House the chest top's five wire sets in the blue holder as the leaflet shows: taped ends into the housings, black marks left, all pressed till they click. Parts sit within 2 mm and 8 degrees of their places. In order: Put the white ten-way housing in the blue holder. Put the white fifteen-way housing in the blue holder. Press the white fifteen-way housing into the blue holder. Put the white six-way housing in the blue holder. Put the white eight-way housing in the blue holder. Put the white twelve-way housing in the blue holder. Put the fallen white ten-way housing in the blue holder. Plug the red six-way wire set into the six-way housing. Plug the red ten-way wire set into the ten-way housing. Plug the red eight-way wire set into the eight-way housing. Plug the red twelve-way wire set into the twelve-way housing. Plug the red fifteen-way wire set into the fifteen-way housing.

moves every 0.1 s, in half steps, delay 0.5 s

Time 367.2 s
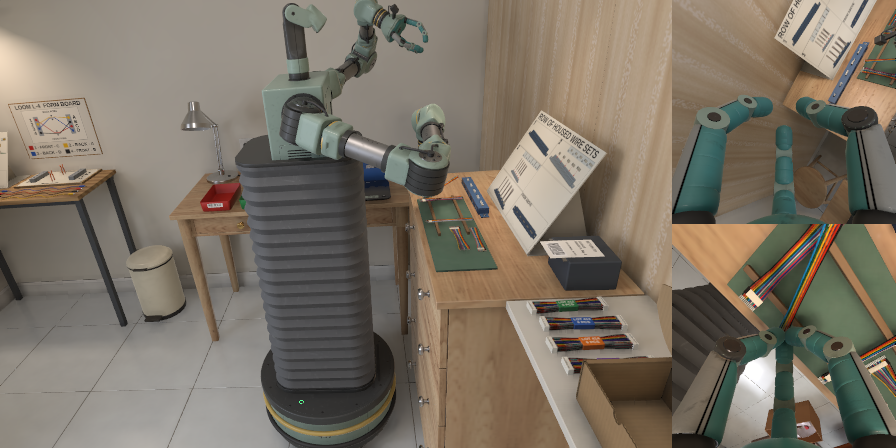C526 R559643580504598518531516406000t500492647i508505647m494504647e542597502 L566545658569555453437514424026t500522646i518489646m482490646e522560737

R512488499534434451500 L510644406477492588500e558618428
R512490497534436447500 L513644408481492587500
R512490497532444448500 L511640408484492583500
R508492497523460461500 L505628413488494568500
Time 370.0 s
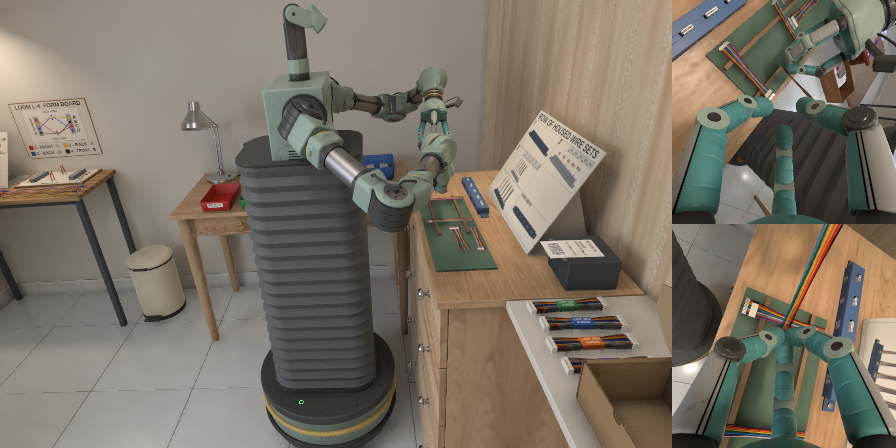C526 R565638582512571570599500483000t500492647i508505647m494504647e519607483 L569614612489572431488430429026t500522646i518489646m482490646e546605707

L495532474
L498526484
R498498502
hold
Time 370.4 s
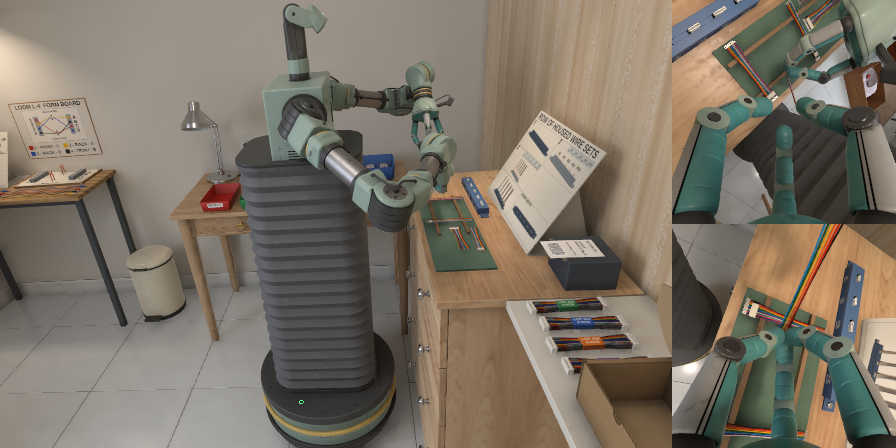C526 R565638582512571570599500483000t500492647i508505647m494504647e519607483 L564613605504583444489444418026t500522646i518489646m482490646e554597699

hold
hold
L498498500t500495500i496502500m504502500
hold
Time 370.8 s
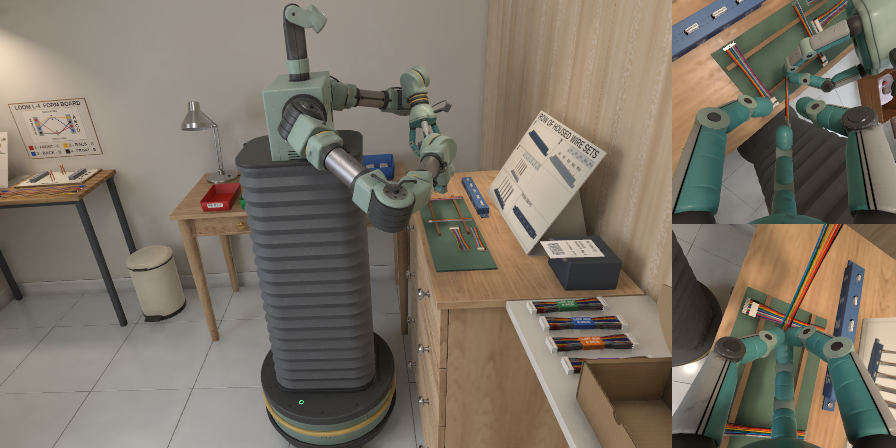C526 R565638582512571570599500483000t500492647i508505647m494504647e519607483 L563618600509585448489449415026t500522646i518489646m482490646e556597694

Lt500495500i496502500m504502500
Lt500495500i496503500m504503500
Lt500495500i496503500m504503500
Lt500495500i496503500m504503500
Lt500495500i495502500m505502500
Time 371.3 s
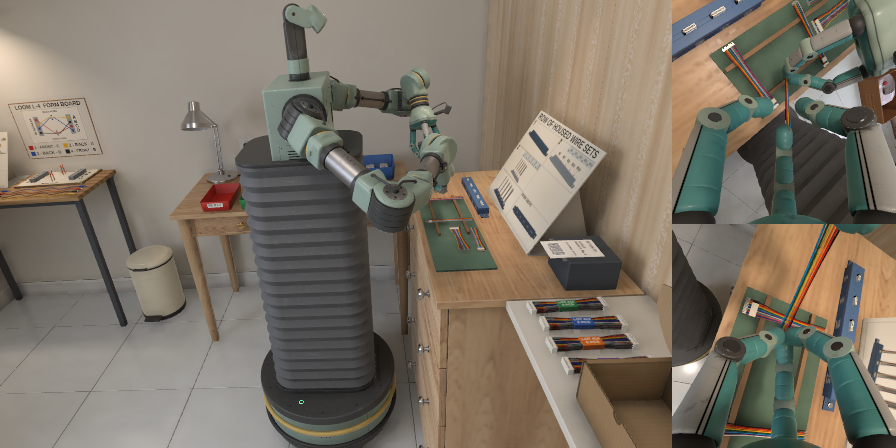C526 R565638582512571570599500483000t500492647i508505647m494504647e519607483 L563618599509585448489449415023t500519647i517490647m483490647e556598694

Lt500495500i495502500m505502500
Lt500495500i495502500m505502500
Lt500500499i495503500m500501500
Lt500496498i495504497m506504497
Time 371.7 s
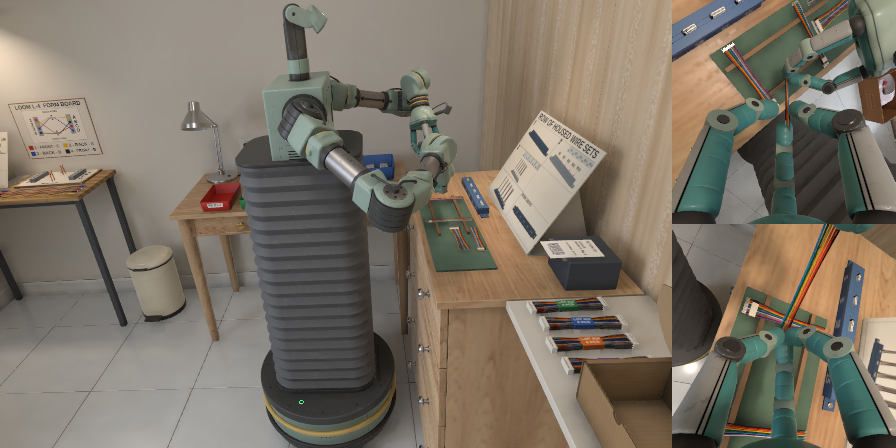C526 R565638582512571570599500483000t500492647i508505647m494504647e519607483 L563619599509585448489449415011t500513647i512493647m488493647e556598693

Lt500490494i488508491m513508491
Lt500483491i483511486m520512486
Lt500483490i483511486m520512485
Li484511487m519512486
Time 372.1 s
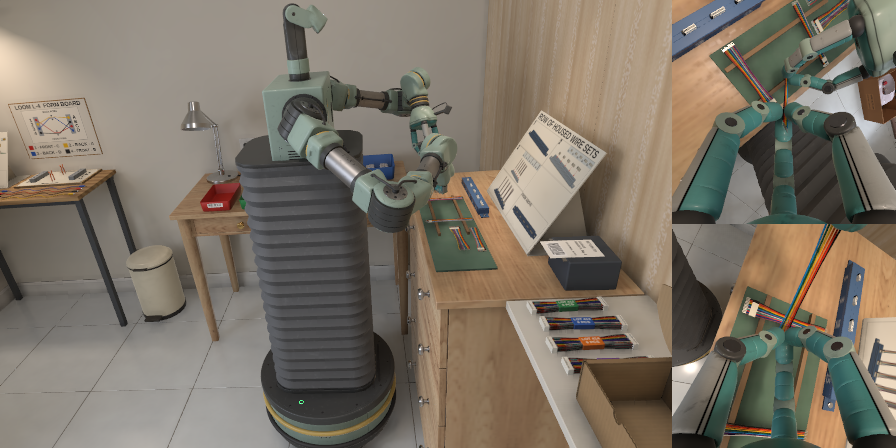C526 R565638582512571570599500483000t500492647i507505647m494504647e519607483 L563618599509585448489449415004t500509647i508495648m491494648e556598693

Li484511488
Lm518512487
hold
hold
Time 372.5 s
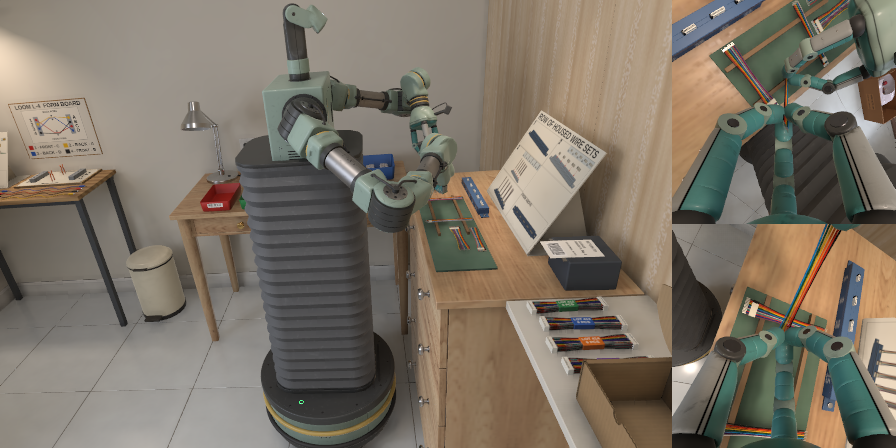C526 R565638582512571570599500483000t500492647i508505647m494504647e519607483 L563619599509585448489449415000t500508646i505496646m493495646e556598693

hold
hold
L496496502
Lm517513487
L497494504
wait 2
L498496502
Li485512489m517514487
Rt500503498i497498498m502498498
Rt500495499i503501499m496502499
Rt500488500i509505500m489506500
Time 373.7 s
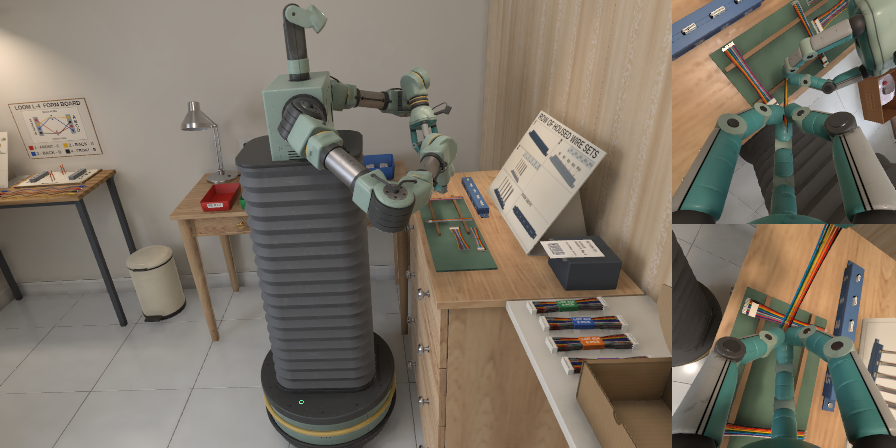C526 R565638582512571570599500483000t500492647i508505647m494504647e519607483 L563618600509585448489449415000t500508646i505496645m493495646e556598694

Rt500486500i511506500m487507500
Ri510506501m489506501
hold
Ri502501500
hold
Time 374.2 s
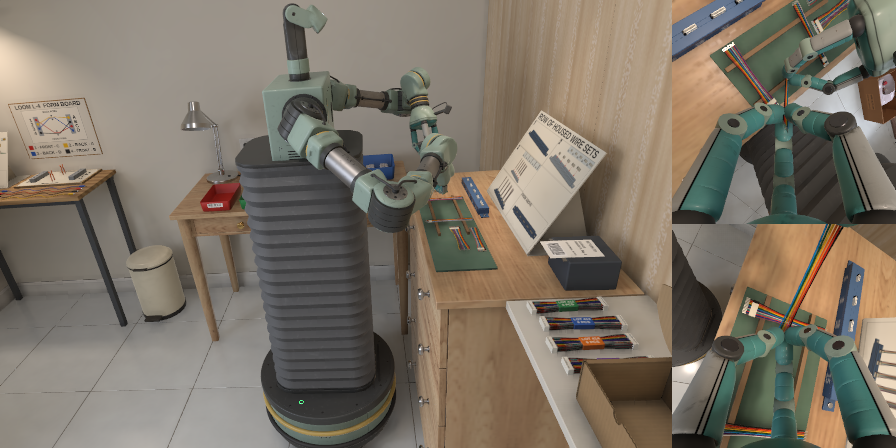C526 R565638582512571570599500483004t500490646i509505646m493505646e519607483 L563618600509585448489449415000t500508646i505496646m493496646e556598694

R495488495
R491472479 Li486513488m516514487
R488456465
R487448457
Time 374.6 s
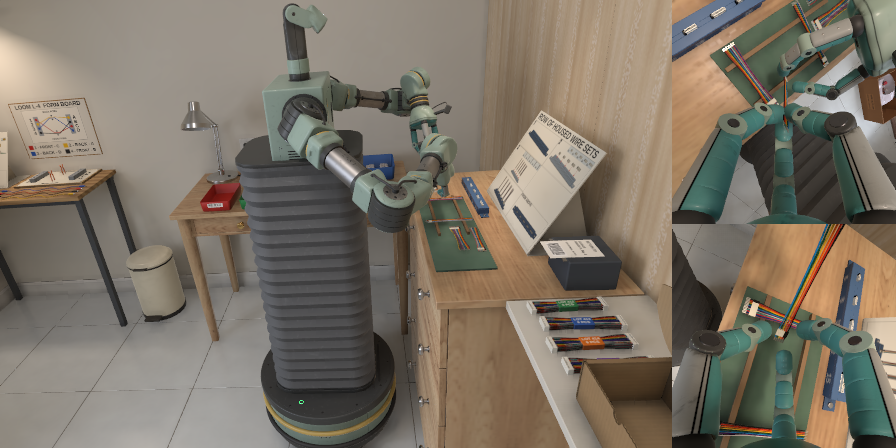C526 R565638582512571570599500483030t500478647i520511647m480511647e519607483 L563618600509585448489449415000t500508646i505496646m493496646e556598694

R487454463 L505496507503488508500
R491468477 L521496522511466521500e505492493
R495484491 L539494535516442534500
L550494544521428540500
L554494548523420541500
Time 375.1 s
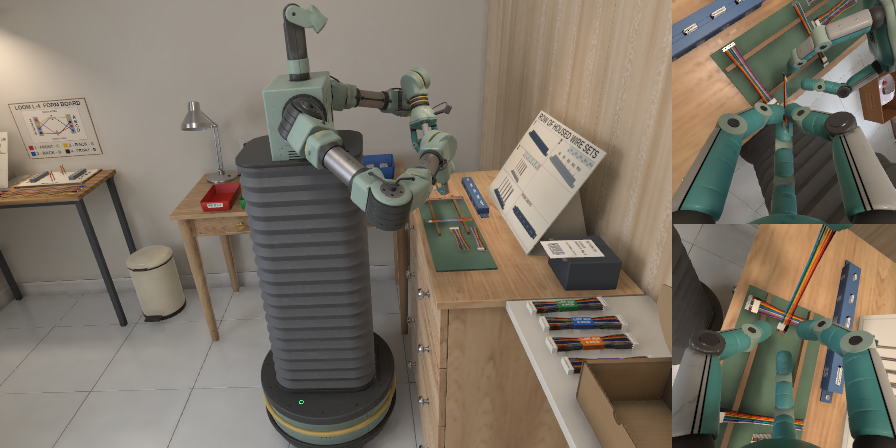C526 R564635578512571570599500483030t500478647i520511646m480512647e518605481 L563618600509585448489449415000t500508646i505497646m493496646e556598694

L554494548525418539500
R500500514496502502500 L552492548525416535500
R505506538491506507500 L552492548526414531500
R511514571484510516500 L552492548526414527500
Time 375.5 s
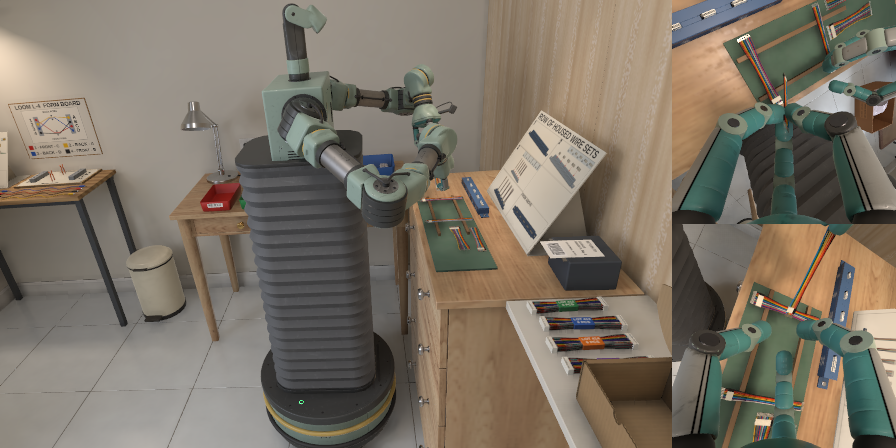C526 R563630574512571570599500483030t500478647i520511646m480512647e515601478 L566618603508588454511454412000t500508646i505497646m493496646e556597693

R519522600477514523500 L554494548527412525500
R524528624471518528500 L557494549527412521500t499483490i487513489m516515487
R526530640466522531500 L554494548529410519500
R527536638467522526500 L558494545526418513500
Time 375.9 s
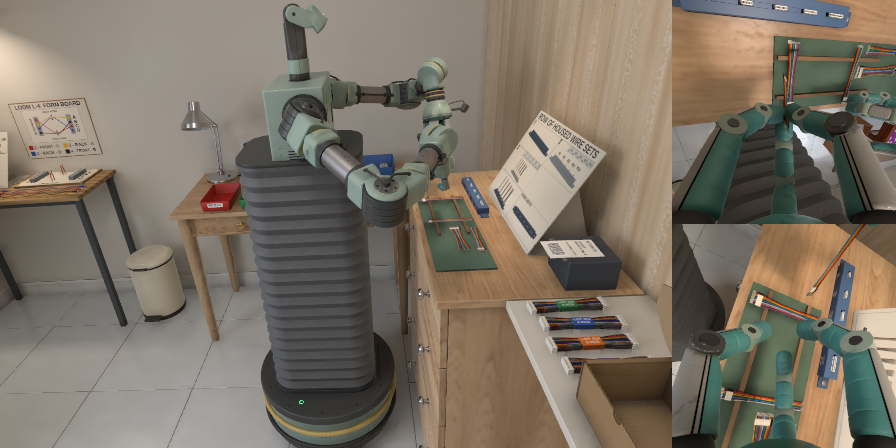C526 R564630575512571569598501482030t500478647i520511646m480512647e515601478 L575618611506595469557472423000t500508646i505497646m493496646e558590692

R528542624472520522500 L559496537523428509500e511448474
R528548597479514513500 L564500526519448504500e511454472
R527550569489508507500 L564502512
R521542542 L555504503
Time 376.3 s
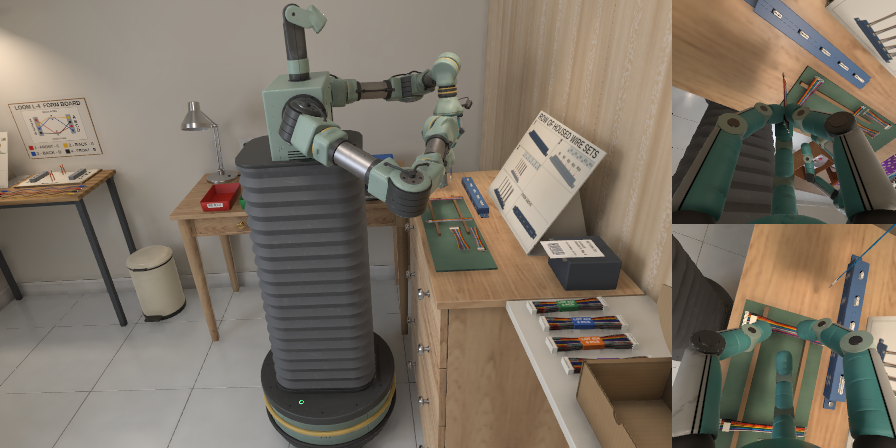C526 R567634589507580559596510475030t500478647i520511646m480512647e530602490 L584617618503599486589491456000t500509646i505497646m493496646e560584690

L534502498
R505512507
hold
Lt499483490i488513490
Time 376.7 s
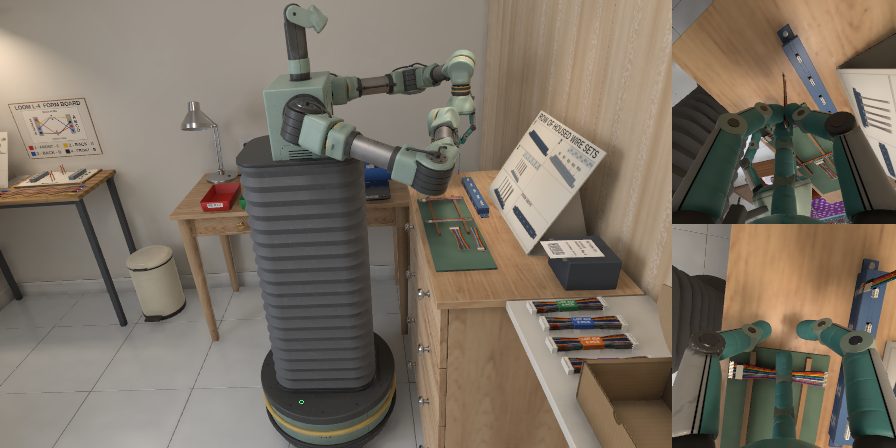C526 R571642608502589546591517463030t500478647i520511646m480512647e547601513 L594617625500600498600500492000t500509646i505497646m493496646e562576686

hold
hold
hold
R498496498 L498498498
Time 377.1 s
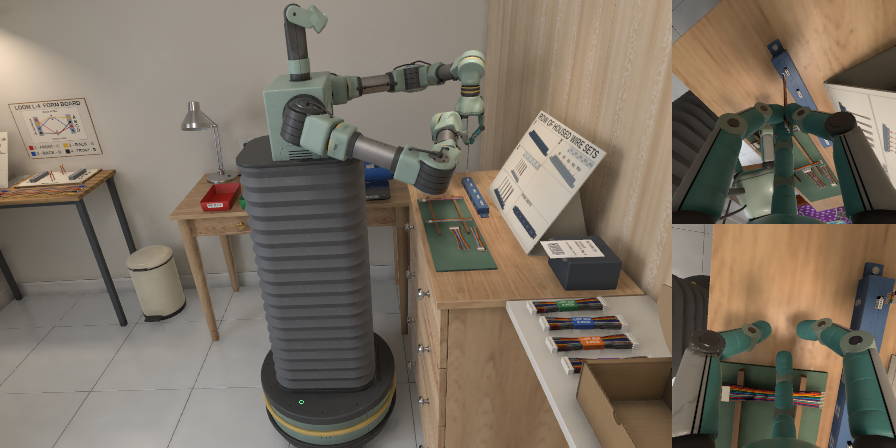C526 R574646612502589545591517462030t500478647i520511646m480512647e549603520 L600618625500600500600500495000t500509646i505497646m493496646e563574683

L498498496
R498496498
Lt499482489m515515487
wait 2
L500502498502486500500
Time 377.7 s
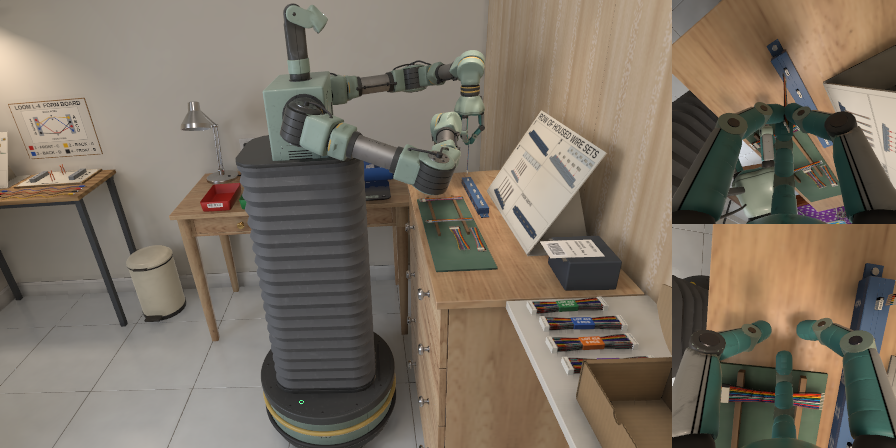C526 R574646612502589545591517462030t500478647i520511646m480512647e549603520 L600618625500600500600500495000t500509646i506497646m493496646e563574683

L503504496504476501500
L503508496504474501500
L502510498
L500510498t499482489i489513490
L498508500
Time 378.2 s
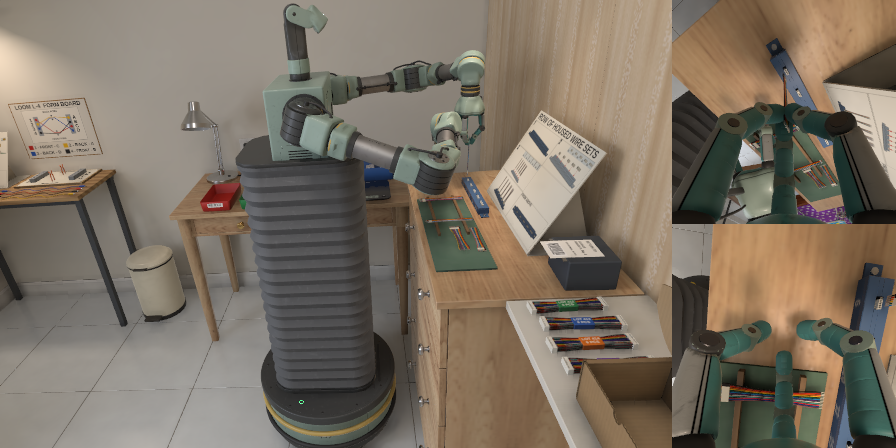C526 R574646612502589545591517462030t500478647i520511646m480512647e549603520 L600618624500600500600500495000t500509646i506497646m493496646e563574683

L498506500
L496506500
L496506500
L496504500
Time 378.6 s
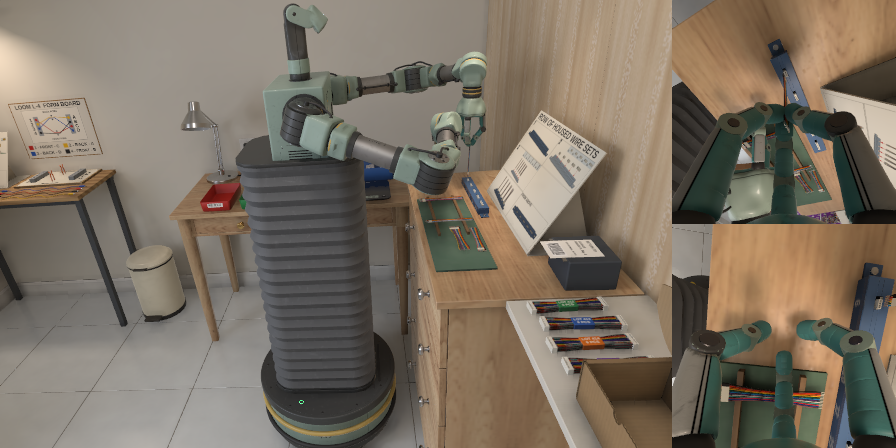C526 R574646612502589545591517462030t500478647i520511646m480512647e549603520 L601619624499600502600501506000t500509646i506497646m493496646e563574681

L498504500t499482489i490513491m514515488
L498504500
hold
hold
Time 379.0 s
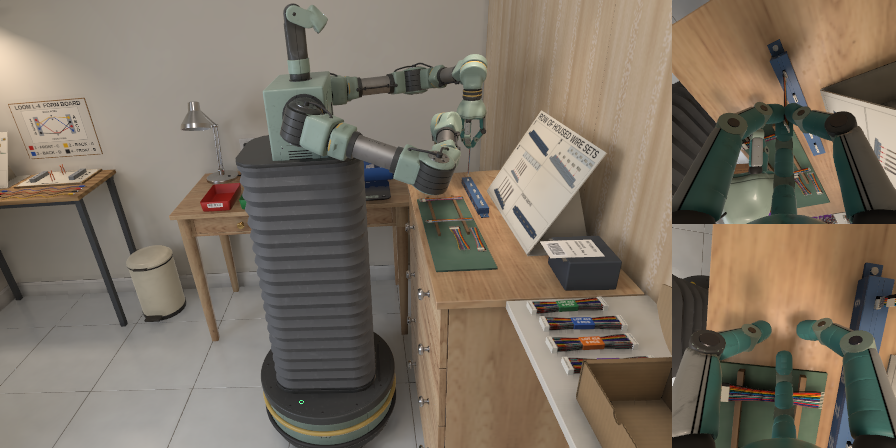C526 R574646612502589545591517462030t500478647i520511646m480512647e549603520 L601621624499600502600501507000t500509646i506497646m493496646e563575681

L496496500
L496486500
L494478501
L492472501
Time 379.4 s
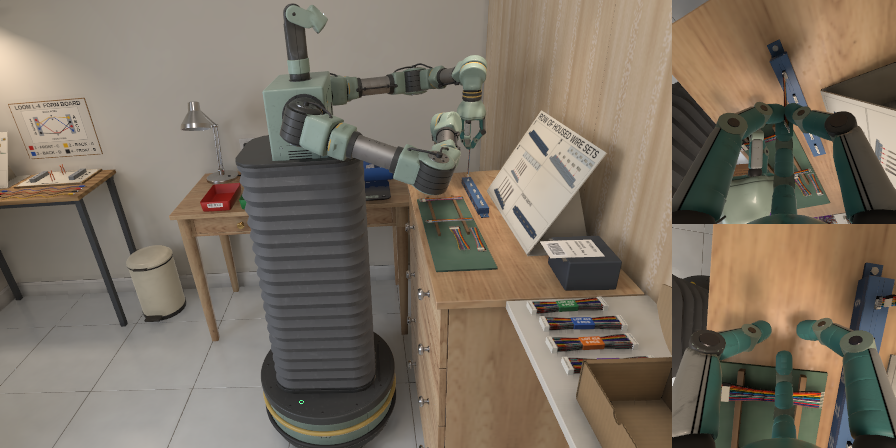C526 R574646612502589545591517462030t500478647i520511646m480512647e549603520 L601622624500600502600500507000t500509646i506497646m493496646e563576681

hold
L492486499
hold
hold
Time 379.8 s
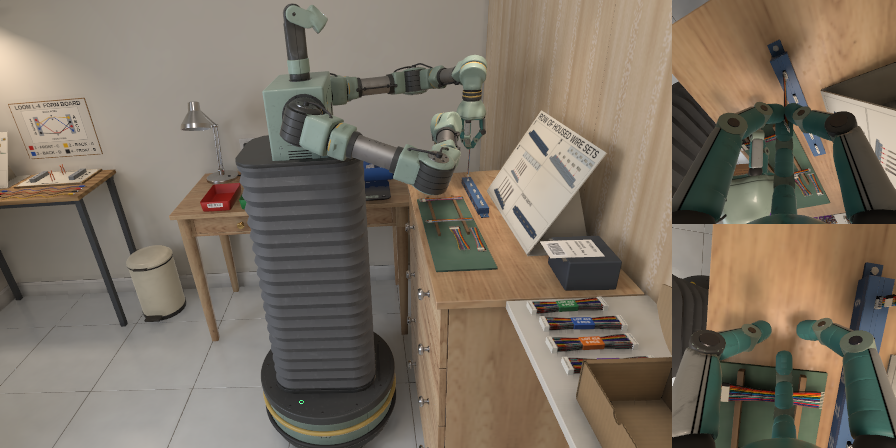C526 R574646612502589545591517462030t500478647i520511646m480512647e549603520 L601621624499600502600500507000t500509646i506497646m493497646e563576681

hold
hold
L502500500500504498500
L504504501500506496500t499481489i491512492
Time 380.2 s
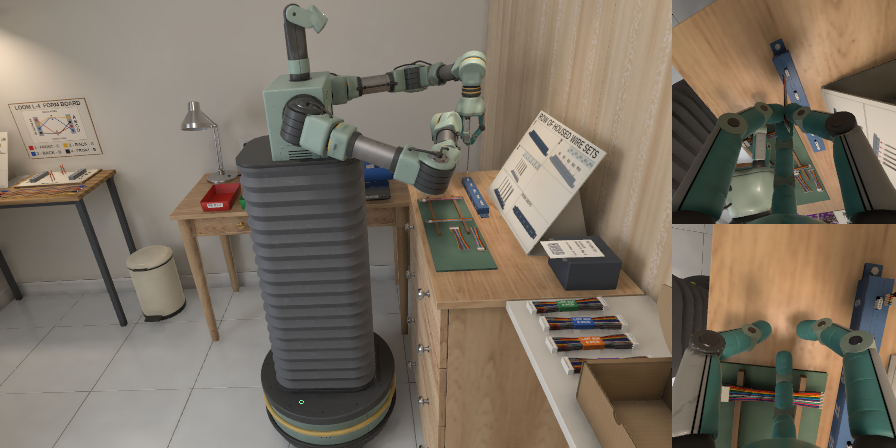C526 R574646612502589545591517462030t500478647i520511646m480512647e549603520 L600618624499600502600500507000t500509646i506497646m493497646e563573681

L504508501
L502510502
L498510500
L498510500
L496508500
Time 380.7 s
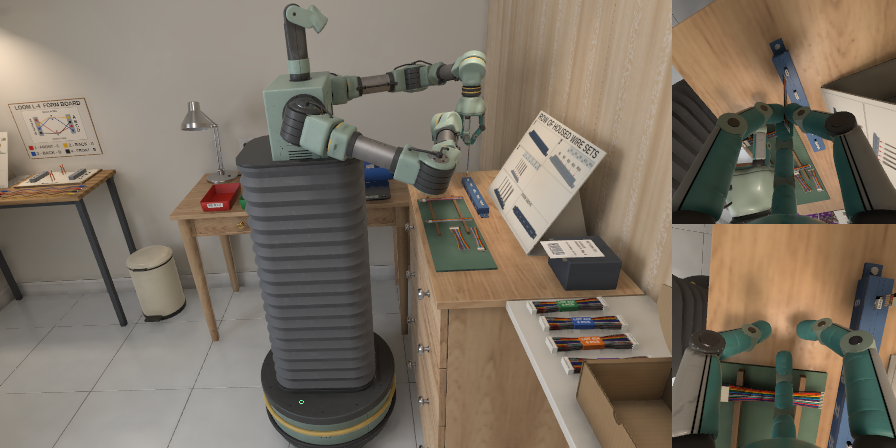C526 R574646612502589545591517462030t500478647i520511646m480512647e549603520 L600618624500600502600500506000t500509646i506497646m493497646e563573681

L496506500
L496504500t499481488m513515489
L498504498
L498504498
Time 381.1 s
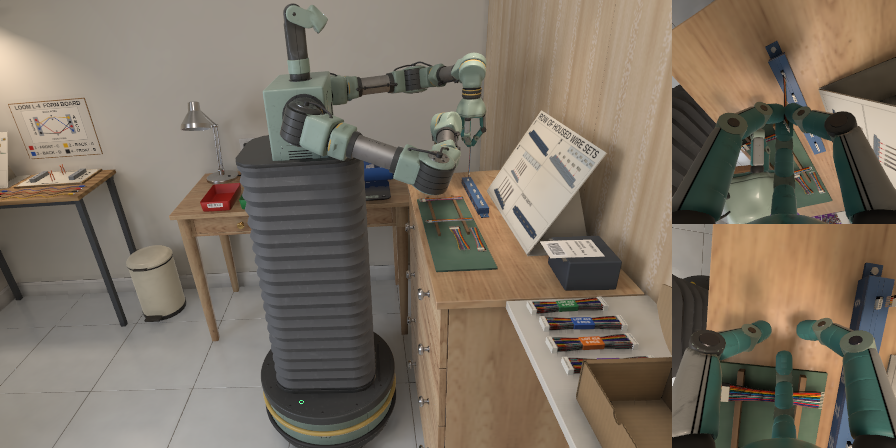C526 R574646612502589545591517462030t500478647i520511646m480512647e549603520 L601620624501600502600499504000t500509646i506497646m493497646e563574681

L498504498
hold
hold
hold
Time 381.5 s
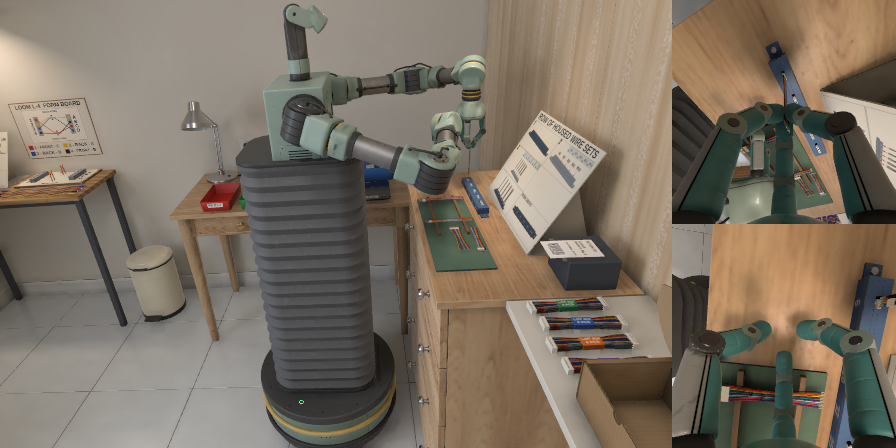C526 R574646612502589545591517462030t500478647i520511646m480512647e549603520 L601621624501600502600499504000t500509646i506497646m493497646e563576682

hold
L496502500t499472480i483517485m521520481
L498508500t499470477i480518482m524521477
L498512500t499470477i480519481
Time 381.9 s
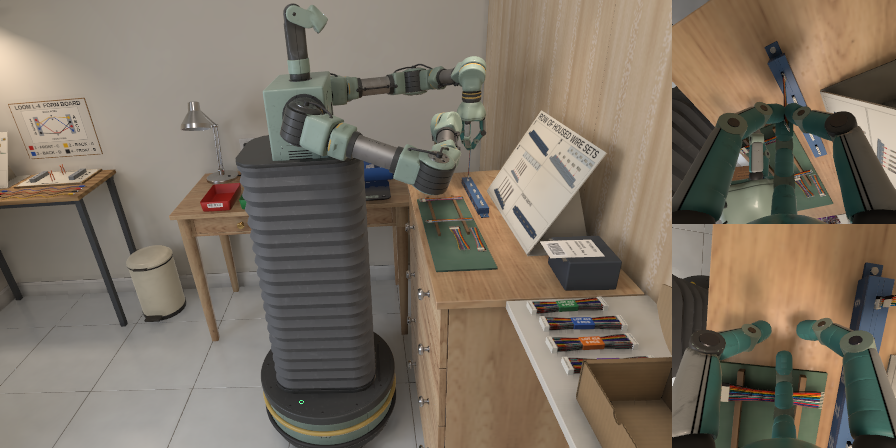C526 R574646612502589545591517462030t500478647i520511646m480512647e549603520 L601622624501600502600499504000t500509646i506497646m493497646e563576681

L498514500t499473480
L498518500t499473480
L498522500t499473480
L498522502
L498524502
Lt500475484i472516475m529517475
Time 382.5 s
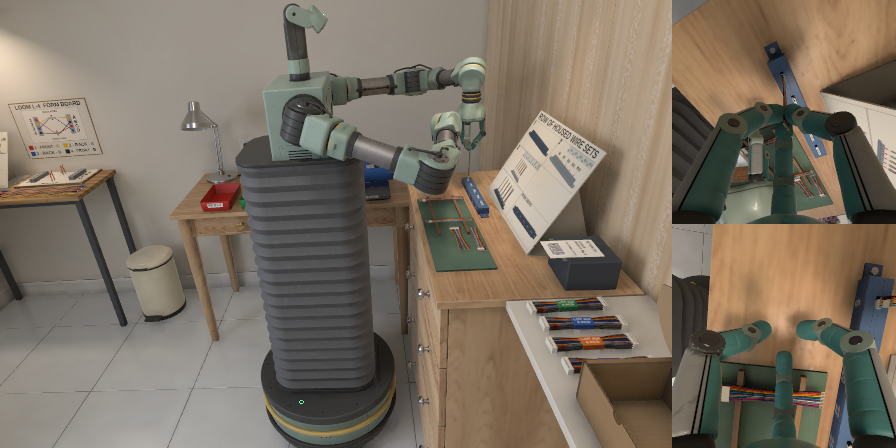C526 R574646612502589545591517462030t500478647i520511646m480512647e549603520 L601623624501600502600499504000t500508646i506497646m494496646e563577681

R500498500 L498520502
L496512502
L496502500
L496494500
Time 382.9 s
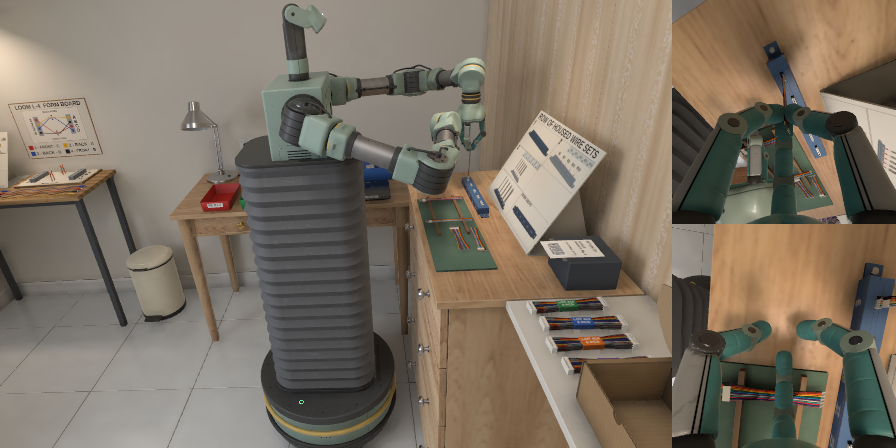C526 R574646612502589545591517462030t500478647i520511646m480512647e549603520 L601623624502600501600498504000t500508645i506497645m494497645e563577681

L496486500
L496484500
Lt500477486i474515478m526516478
Lt500481488i479513482m522514482
Lt500479486i476515479m525516479
Lt500476484i473516476m527517475
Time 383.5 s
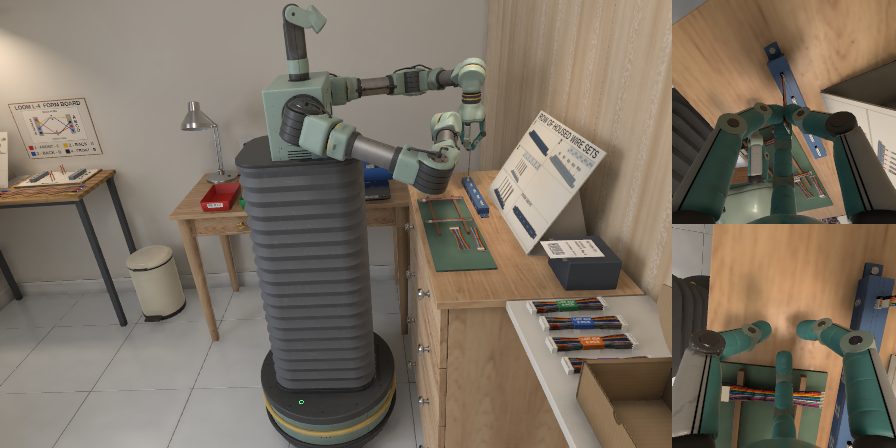C526 R574646612502589545591517462030t500478647i520511646m480512647e549603520 L601623624501600502600499504000t500508646i505497645m495496645e563577681

Lt500475483i472517474m528518474
hold
hold
R499496474497522510500t500501499i499499499m502499499 Lt500487493i485509489m516510489
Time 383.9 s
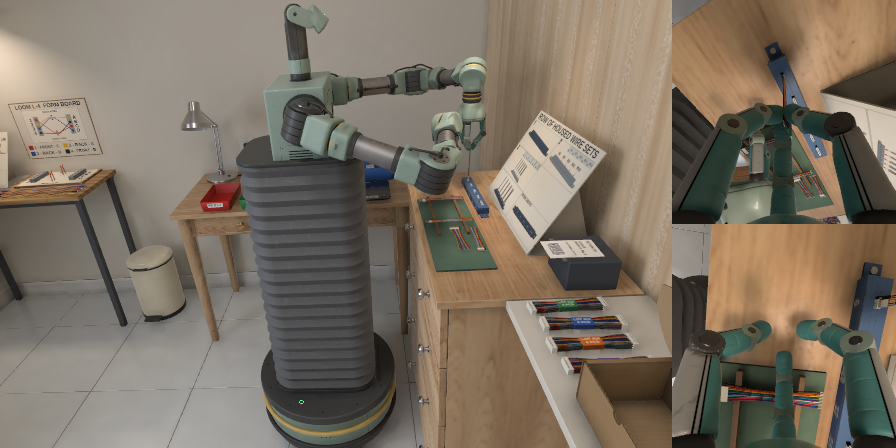C526 R574646612502589545591517462030t500478647i520511646m480512647e549603520 L601623624501600502600499504000t500508646i505496645m495495646e563576681

R499496448493544521500t500504499i496498499m505497498 Lt500501500i499500500m501500500
R504496419490568530500t500501500i499500500m501499500e478502456 Lt500501500i501499500m499499500
R504496405488580534500t500502499i497499499m503498499e476502451 L496488499t500502499i502499499m498499499
R505496397486588536500t500501501i499500501m500500501e473502449 L496494499t500503499i503499499m497498499
R505496397486590536500t500502499i498499499m502499499 L498494500t500508500i507496500m493496500
R507498396486592534500i498498499m502499499 L498474500t500511500i512494500m490495500
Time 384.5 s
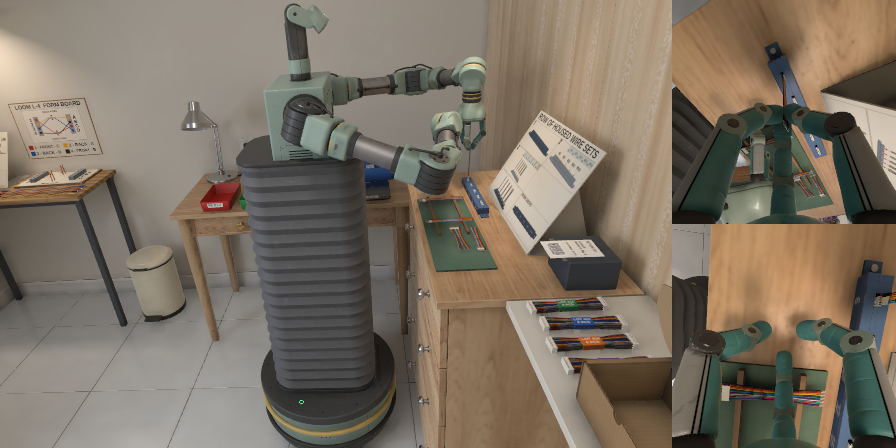C526 R574646610502590544589519458028t500478646i519511646m481511646e549603519 L601623624501600502600499504000t500508646i505496646m494495646e563576682

R507496398486592532500t500501500i499499500m501499500 L496452500498500500500t500508501i509495501m491496501
R507496396486592530500t500501500i498499500m503499500 L486436500494502501500t500504500
R505494397485592528500i498499500m502499500 L471434496486502502500i502499501
R505496397487594526500t500498501i502501501m498501501e480490470 L442450485466504502500m499500500e489528542
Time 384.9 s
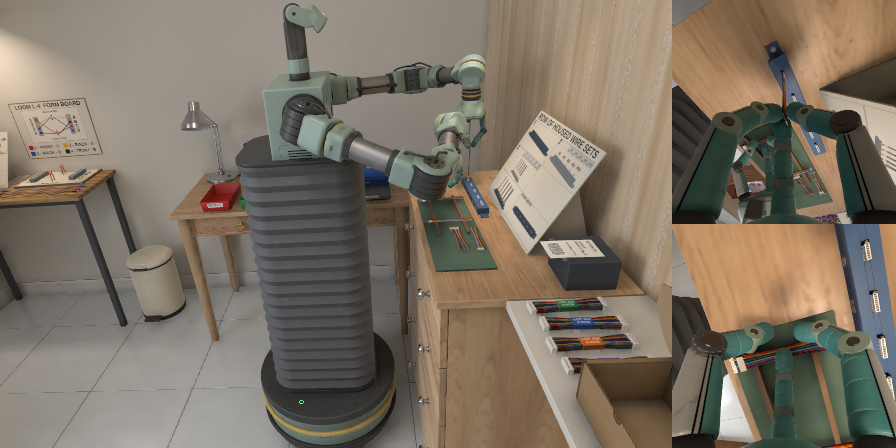C526 R575646595503593537559529424023t500481646i517510646m483510646e545603512 L601621624501600502600499504006t500512646i508494645m492493646e563575681

R505496399487594524500t500499501i502501501e471496459 L412466477448506502500e477580561
R505496399487596522500t500499501e471496463 L388482472432508502500
R505496399486596520500e471494463 L376486473426508503500
R505496399486596516500e471492465 L371488472422508504500
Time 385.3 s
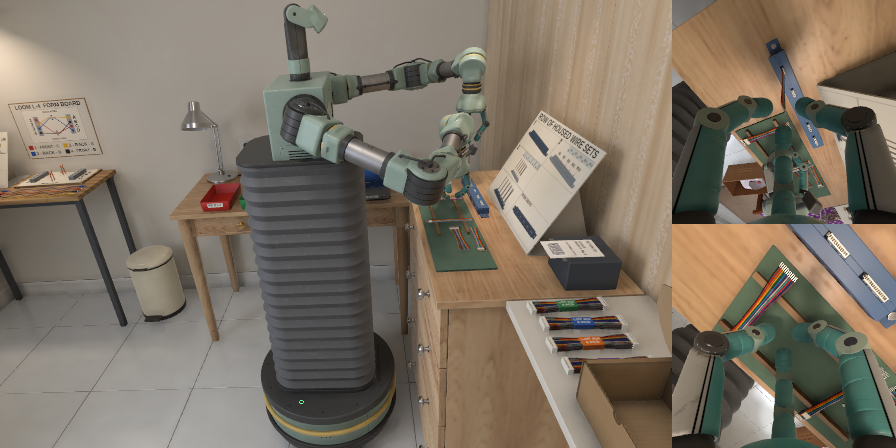C526 R577646579503596529510528405019t500482646i515509645m485509646e541602503 L601614624501600500600499504026t500521647i518489646m482489646e563571681

R505496399486596514500e472492467 L373488470424508503500
R505496397485596512500e474492471 L388490472432506502500
R507496396485596512500 L406492475444504501500
R507496396485596508500 L440494485464504501500
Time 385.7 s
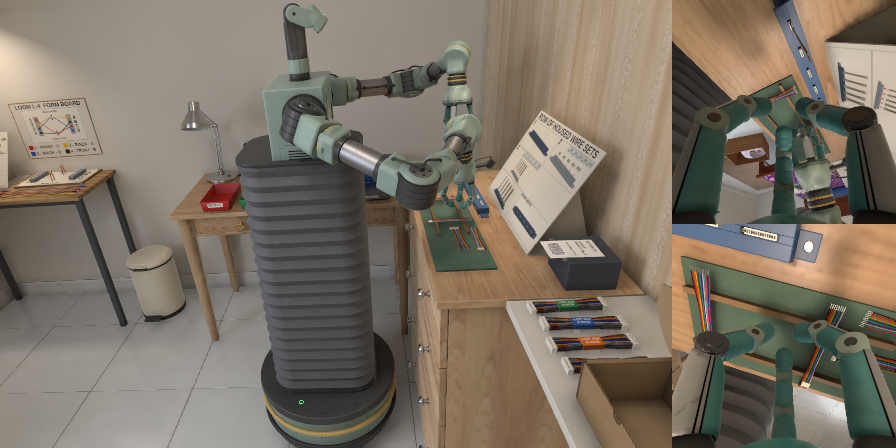C526 R578646562503598520458520412022t500481647i516509646m483510646e536601496 L588609619500596474600500500026t500521646i518489647m482489646e560579690

R508496400487594506500 L467496492480502500500
R505496409486586504500e479482474
R504496423490574503500e483484480
R501496447492550501500e490486487
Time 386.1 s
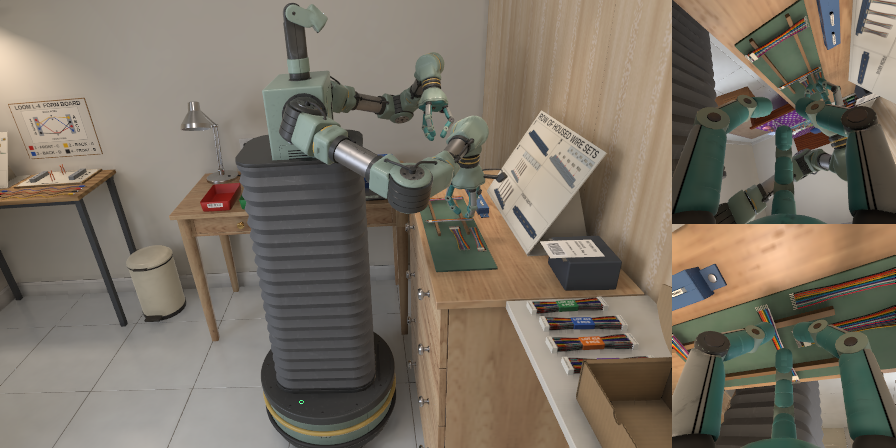C526 R580645546503599511417509444022t500481647i516509646m483510646e531600490 L569607613497579438600500496026t500521646i518489647m482489646e552604698

R500496472
hold
hold
hold
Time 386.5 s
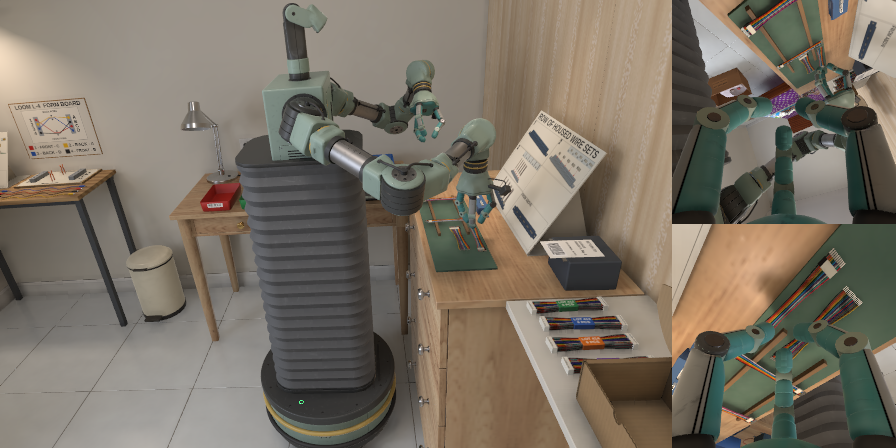C526 R581645530503600503400503491022t500481647i516509646m483510646e526598485 L563607611497571429600500495026t500521646i518489647m482489646e547614699

hold
R498498502500500500500
hold
hold
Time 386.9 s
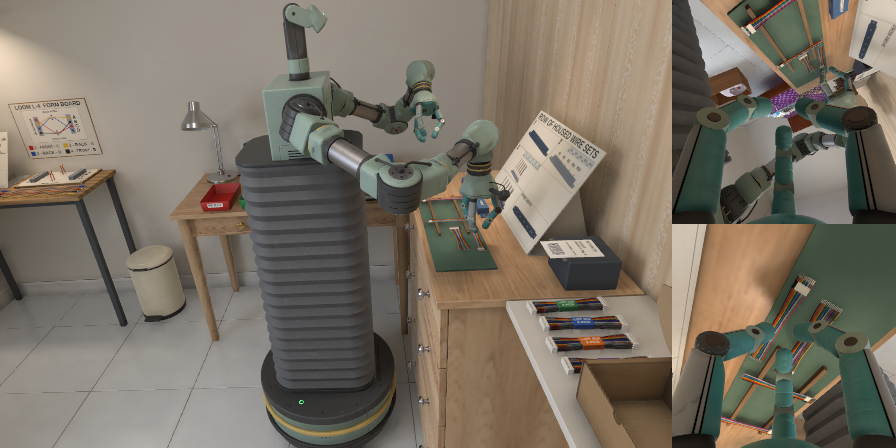C526 R582645525503600500400503507022t500481647i516509646m483510646e524596483 L563606611497571429600500495026t500521646i518489647m482489646e547614699

hold
R496510502 L497498504
R494524503
R494532503
R496532502
R496526502 L498496500
R498522500
R498518500
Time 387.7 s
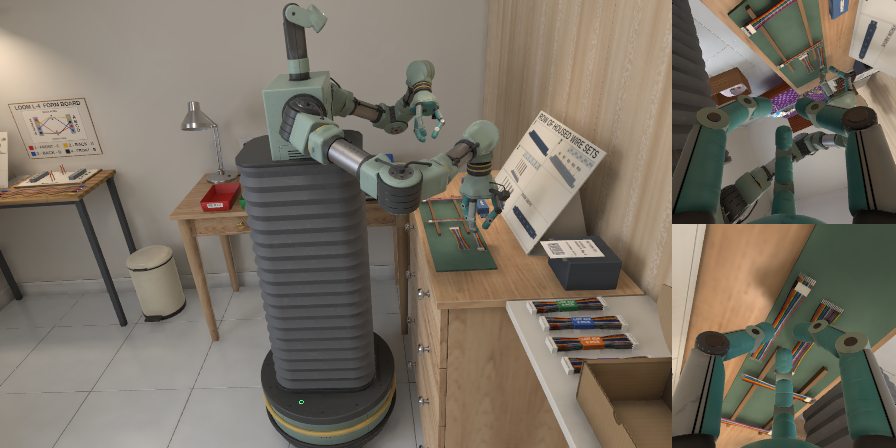C526 R582646525503600500400503507022t500481647i516509646m483510646e524596483 L563607611497571429600500495026t500521646i518489647m482489646e547614699

R498516500
R498510502
hold
hold
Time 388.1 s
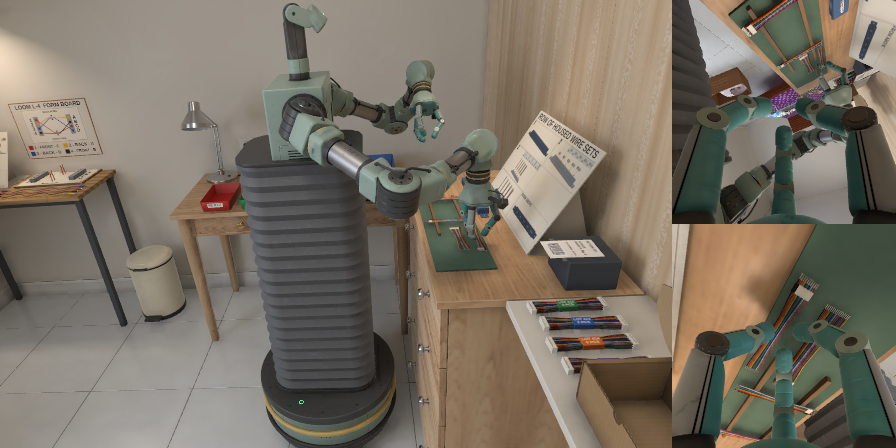C526 R581651525503600500400503507022t500481647i516509646m483510646e524600483 L563607611497571429600500495026t500521646i518489647m482489646e546614699

R496498500
hold
hold
Rt500505500i496498500m504498500
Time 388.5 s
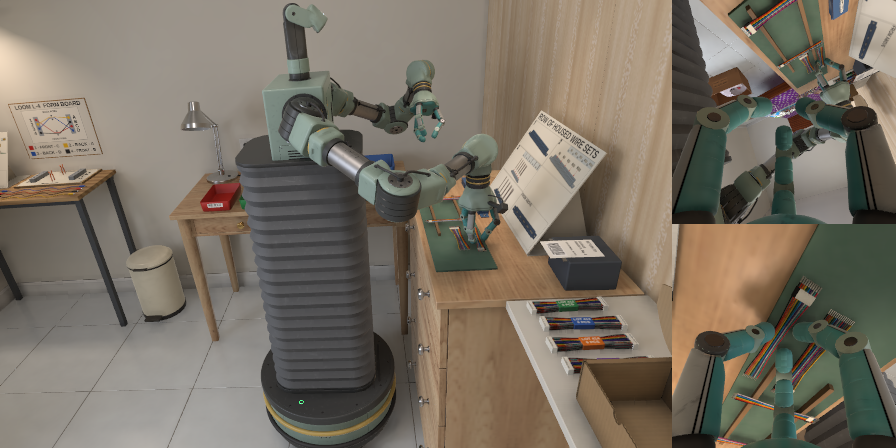C526 R581654525503600500400503507022t500481647i516509646m483510646e523601483 L563606611497571429600500495026t500521646i518489647m482489646e546614699

hold
Rt500505500m504498500
Rt500505500i496498500m504497500
Rt500505500i496498500m504497500
Rt500505500i496498500m504497500
Ri496497500m505498500
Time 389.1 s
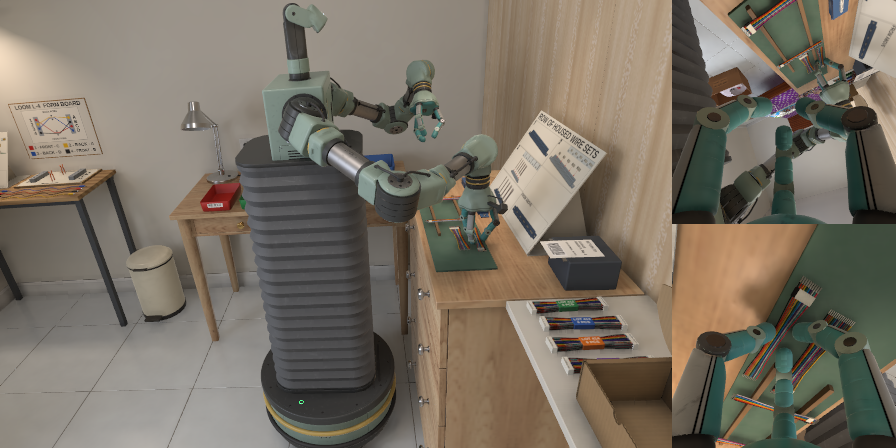C526 R581654525503600500400503507019t500483647i515509646m485509647e523601483 L563606611497571429600500495026t500521646i518489647m482489646e546614699

Rt500500499i496497500m505497500
Rt500500499i495496499m506496499
Ri495496499m505496499
Rt500505498i497497498m504497497
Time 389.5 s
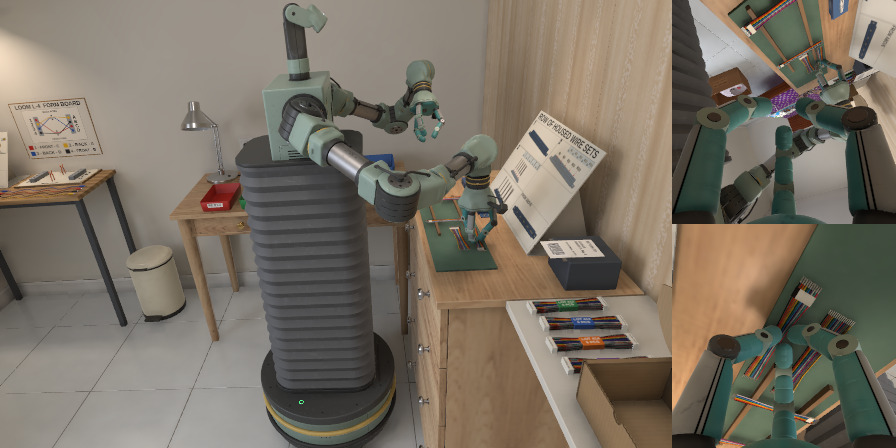C526 R581654525503600500400503507009t500489647i511507647m489506647e523601483 L563606611497571429600500495026t500521646i518489647m482489646e546614699

hold
R500494500
R498486502i498498498
R498472502
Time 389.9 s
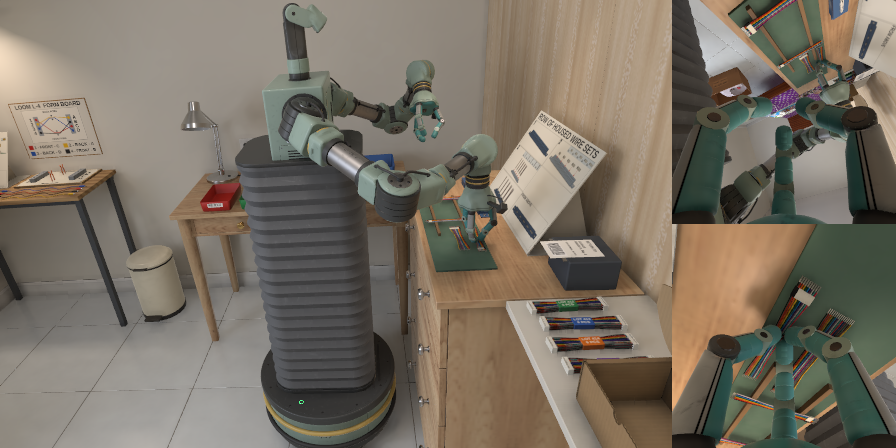C526 R581654525503600500400503507004t500488647i507505647m493505648e523601483 L563606611497571429600500495026t500521646i518489647m482489646e546614699

R496460502
R491450511506502499500
R481448527518502498500
R468448548536504496500 L499498494499512490500
